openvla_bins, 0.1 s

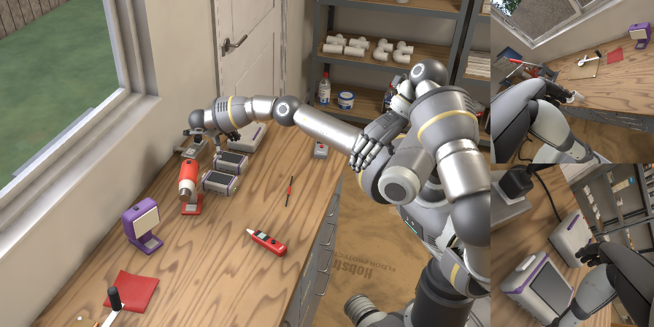R -64 -53 1861, 34 81 48, 37 -58 72, 81, tips 13 -17 100, 17 96 100, 3 97 101, -11 97 98, -23 92 83. L 274 -14 1128, 3 79 62, 92 -26 30, 81, tips 13 10 103, 18 -89 104, 3 -89 105, -11 -90 102, -24 -88 86. Camera 1179, -3 -79 -61

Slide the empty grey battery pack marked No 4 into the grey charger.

128 128 128 128 128 128 255 128 128 128 128 128 128 128 128 128 128 128 128 128 128 128 128 128 128 128 128 128 255 128 128 128 128 128 128 128 128 128 128 128 128 128 128 128
